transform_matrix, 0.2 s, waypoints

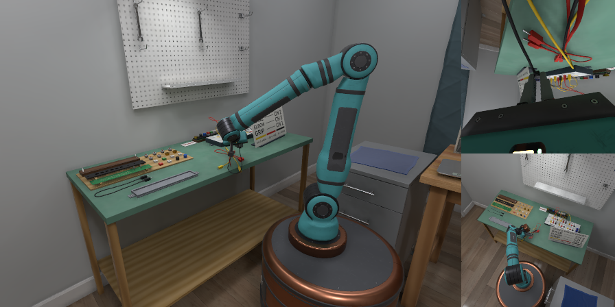R 478 82 832, 40 -71 -58, 77 60 -20, 10. Base. Camera -418 1000 1252, 68 -65 -34, -70 -72 -2
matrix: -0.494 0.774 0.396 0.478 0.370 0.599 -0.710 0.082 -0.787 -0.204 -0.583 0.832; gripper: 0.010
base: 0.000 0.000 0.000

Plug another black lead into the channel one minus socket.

matrix: -0.531 0.707 0.468 0.452 0.316 0.677 -0.665 0.138 -0.786 -0.205 -0.583 0.849; gripper: 0.007
